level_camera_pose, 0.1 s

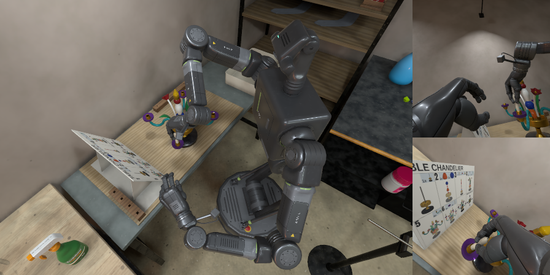R -169 785 585, -9 100 1, -86 -9 51, 2, tips 14 39 123, 23 52 125, 6 60 126, -10 43 56, -21 39 53. L -157 761 369, -23 38 90, 50 84 -23, 26, tips 15 -26 124, 24 -67 125, 7 -68 125, -10 -40 66, -21 -39 60. Base. Camera 1876, -4 80 59, 100 4 0
R458696396491600501414491551002t500500500i500500500m500500500r500500500l500500500 L461690342477538590550584477026t500500500i500500500m500500500r500500500l500500500 B500500500

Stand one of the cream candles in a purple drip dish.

R458697397491600501414492551000t500503499i499498500m500498499 L461690342477538589550584477026
